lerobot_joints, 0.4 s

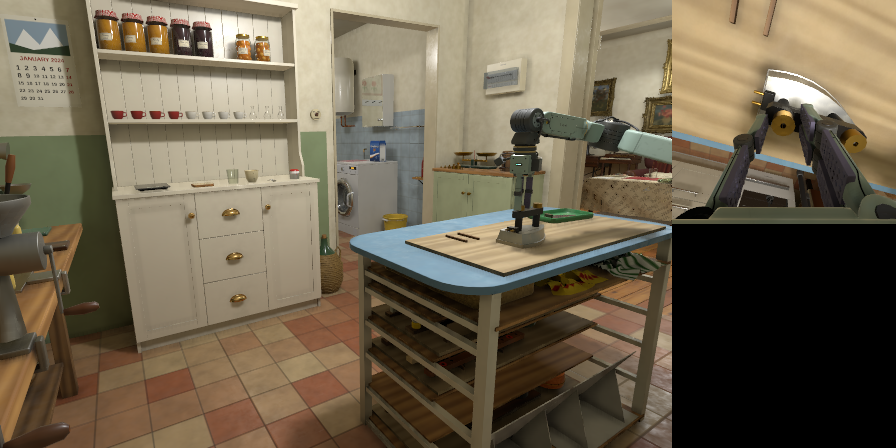R joints 35 106 -84 88 -75 97 69, 762 105 920, 0 0 -100, -23 -97 0, 37. Torso joints 596. Base. Camera 698 1400 1129, 47 -86 -22, -88 -48 -3
{"j1.pos": 34.6, "j2.pos": 105.7, "j3.pos": -83.8, "j4.pos": 88.1, "j5.pos": -74.6, "j6.pos": 96.6, "j7.pos": 68.7, "grip.pos": 31, "t1.pos": 595.9, "forward.pos": 0.0, "left.pos": 0.0, "turn_left.pos": 0.0}

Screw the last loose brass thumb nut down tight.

{"j1.pos": 34.1, "j2.pos": 102.1, "j3.pos": -80.3, "j4.pos": 88.2, "j5.pos": -78.3, "j6.pos": 99.9, "j7.pos": 16.4, "grip.pos": 31, "t1.pos": 596.2, "forward.pos": 0.1, "left.pos": 0.1, "turn_left.pos": 0.0}
